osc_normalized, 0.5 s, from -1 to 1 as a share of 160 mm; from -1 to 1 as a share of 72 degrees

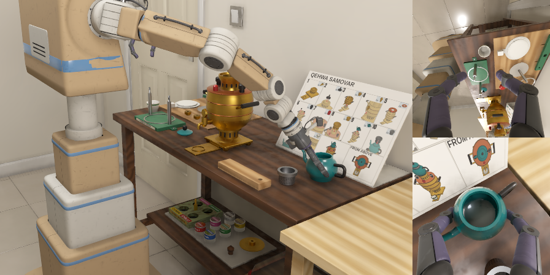R 518 -627 821, 51 -35 -79, -57 -82 0, 89, tips 0 -55 147, 0 51 147. L 428 338 1030, -2 -25 -97, 99 -12 1, 56, tips 0 37 146, 0 -36 147. Base. Camera -539 -1492 1392, 55 76 -34, 82 -58 1

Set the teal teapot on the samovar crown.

[0.004, 0.017, 0.077, 0.000, 0.000, 0.000, -0.18, 0.000, 0.023, -0.013, 0.000, -0.020, -0.020, 0.000, 0.000, 0.000, 0.000, 0.000, 0.000, 0.11, 0.000, 0.000, 0.000, 0.000, 0.000, 0.000, 0.000, 0.000, 0.000]
